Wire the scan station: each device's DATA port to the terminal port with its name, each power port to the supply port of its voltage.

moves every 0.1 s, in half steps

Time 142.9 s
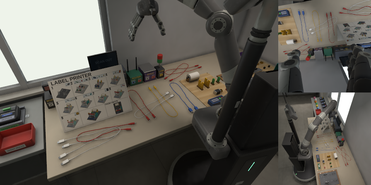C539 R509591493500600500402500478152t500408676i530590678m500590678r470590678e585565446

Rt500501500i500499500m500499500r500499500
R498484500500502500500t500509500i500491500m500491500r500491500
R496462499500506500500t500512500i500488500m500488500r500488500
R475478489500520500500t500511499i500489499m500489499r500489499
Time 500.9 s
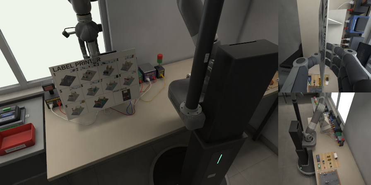C539 R441601440501600500459500591000t500488675i530509677m500508678r470509678e538526457

R474532426e461520493
R485556452
R493570479
R499574494
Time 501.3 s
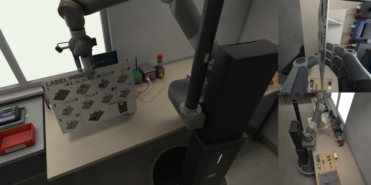C539 R437613428501600501459500591000t500488675i530509677m500508678r470509678e530531456

R502566500
R503554503
R500542502
R500532502
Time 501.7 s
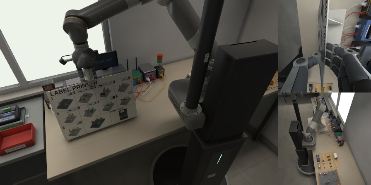C539 R437626428500600500459500591000t500488675i530509677m500508678r470509678e527534459

R496520511
R493510522
R488506529
R487506532e492514518
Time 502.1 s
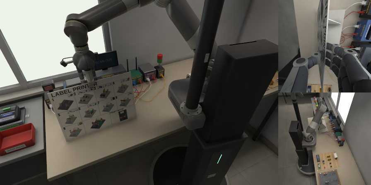C539 R435629432500600500459500591000t500488675i530509677m500509678r470509678e526535460

R484510537
R483512541
R483514541
R483516541
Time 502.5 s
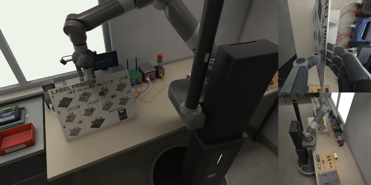C539 R431632441500600500459500591000t500488675i530509677m500509678r470509678e524539464

R483518541
R482520539
R487516526
Ri500488495m500486494r500487494
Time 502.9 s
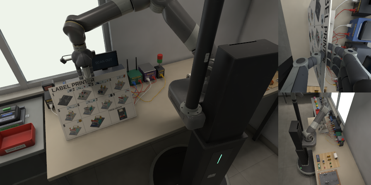C539 R427635449500600500459501591000t500489675i530511678m500510678r470510678e522543466

hold
hold
R500498500500500500500
hold
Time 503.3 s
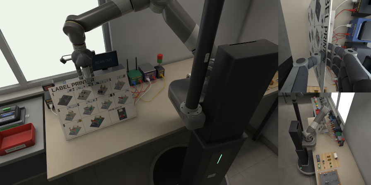C539 R427635449500600499459501591000t500489675i530511678m500510678r470510678e521543467

hold
hold
R500498500500500500500
hold
hold
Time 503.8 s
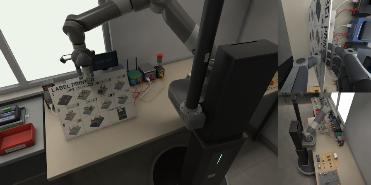C539 R427635449501600499459501591000t500489675i530511678m500510678r470510678e521543467

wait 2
R500502500t500512494i500493497m500492497r500493497
Rt500501500i500499500m500499500r500499500
R502500500t500499500i500501500m500501500r500501500
Rt500497500i500503500m500503500r500502500
R502502500t500496499i500503499m500503499r500503499
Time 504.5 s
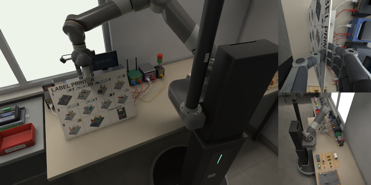C539 R427635449501600499459501591003t500487675i530513678m500513679r470512678e522543467

Rt500493500i500506499m500507499r500507499
Rt500493501i500505500
Rt500495501m500504500
hold
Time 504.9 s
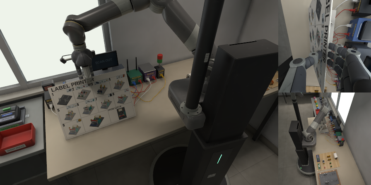C539 R427635449501600499459501591015t500480675i530518678m500518678r470518678e522543467

hold
R500486500t500492500i500508500m500508500r500508500
R500458500502500501500t500490500i500509500m500509500r500509500
R502434500i500508500
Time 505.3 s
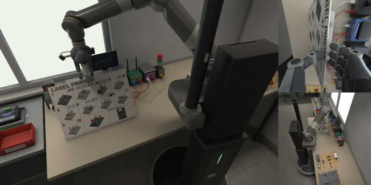C539 R427629449500600500459500591028t500473676i530525678m500525678r470525678e523541465

R503426497
R510436481t500501500i500499500m500499500r500500501
R525460447t500510498i500495499m500495499r500496499
R537480420t500504500i500495500m500496500r500496500e520474479
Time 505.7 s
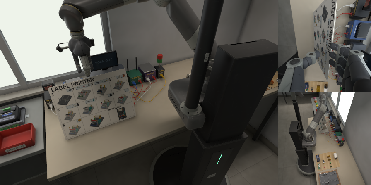C539 R431617441500600500459500591026t500475675i530524678m500524677r470525678e527535461

R542492408t500503500m500496500r500495500
R542500408t500505499i500497500m500497500r500497500
R542502406t500500501i500499500m500499500r500499500
R540516415t500505498i500497499m500498499r500498499
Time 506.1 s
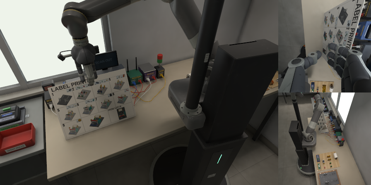C539 R440617420500600501459499591020t500478675i530521678m500521678r470522678e531529454

R533548431t500498501i500500501m500500501r500499500e496500493
R522576454
R508592482i500501501m500501501r500500501
R501598496
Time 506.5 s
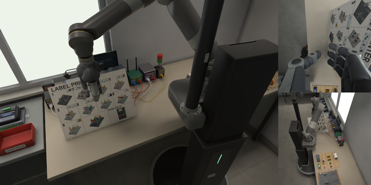C539 R444635412500600501459499591021t500477676i530521679m500522678r470522678e528531454

R502602500
R500602502e463538519
R500602500e461542517
R500602500e460544511
